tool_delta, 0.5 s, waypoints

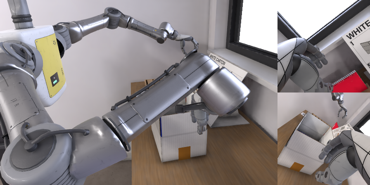R 152 342 536, 2 97 26, 8 -26 96, 29, tips 15 28 134, 25 74 135, 7 74 136, -11 74 131. L 322 306 1359, 31 95 0, -95 31 -3, 46, tips 13 -19 134, 25 -82 135, 6 -82 135, -11 -82 131. Base. Camera 1365, -3 38 92, 100 9 0

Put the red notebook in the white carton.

R500499500500500500501t500500500i500500500m500500500r500500500 L467474557501500500499t500500499i500500500m500500500r500500500 B500500500
